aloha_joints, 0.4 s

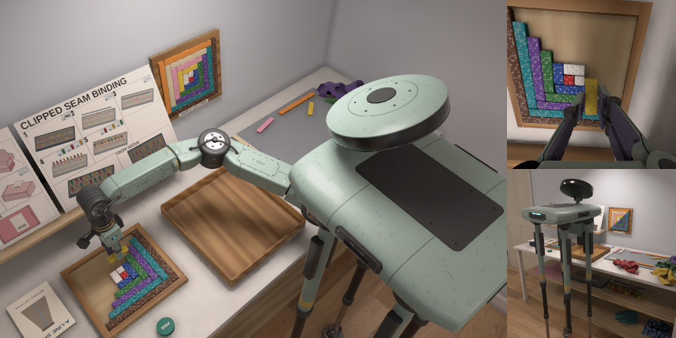R joints -25 104 -96 68 -74 90 -6, 543 539 84, -1 -1 -100, 99 15 -1, 21. Torso joints 601. Base. Camera -230 635 1203, 52 -42 -74, -61 -79 2
[-0.440, 1.817, -1.680, 1.193, -1.294, 1.576, -0.105, 0.17, 0.601, 0.000, 0.000, 0.000]

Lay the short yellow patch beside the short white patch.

[-0.496, 1.778, -1.710, 1.133, -1.322, 1.534, -0.059, 0.09, 0.602, 0.000, 0.000, 0.000]
